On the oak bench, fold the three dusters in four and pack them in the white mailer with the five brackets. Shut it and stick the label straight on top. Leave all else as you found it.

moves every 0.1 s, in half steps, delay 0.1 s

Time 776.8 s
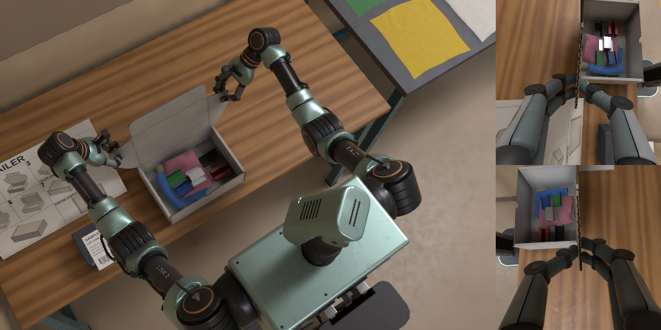C568 R504861454452582468445501583000t500494645i512508646m488508646e571820403 L429861405548582531555499416000t500507645i512493646m488493646e453815326

L499496498
hold
hold
R501496497500502500500 L501496496500500500500
R503496497 L501496496500498500500
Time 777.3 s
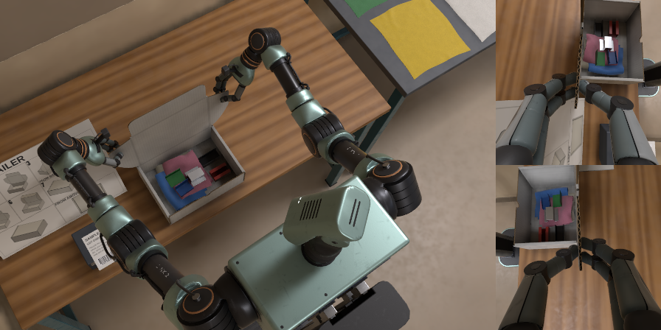C568 R504861454452582468445501584000t500494645i512508646m488508646e572820403 L429861406548582531555500416000t500507645i512493646m488493646e453815326

R504496494500506500500 L502496493500494500500
R506496494500510500500 L505496490499490498500
R506496492499514498500 L506496487497486499500
R507496489499518498500 L506496487497482499500
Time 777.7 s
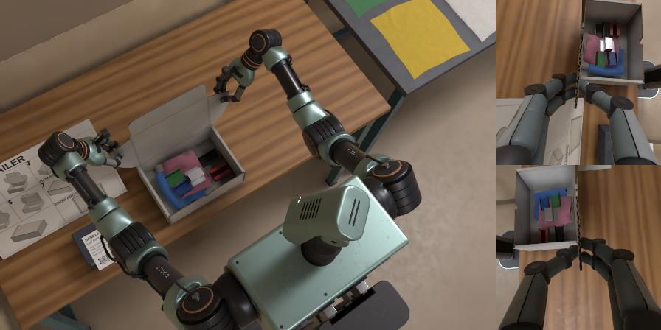C568 R504861453451582470449501586000t500494645i512508646m488508646e573822402 L429861405547582532557499418000t500507645i512493646m488493646e453817325

R507496489499518498500 L506496487497482499500
R507496489497518499500 L508496487497482499500
R505496490497518499500 L509498489500482500500t500477487m500520489
R506498487500520500500 L509498489500480500500
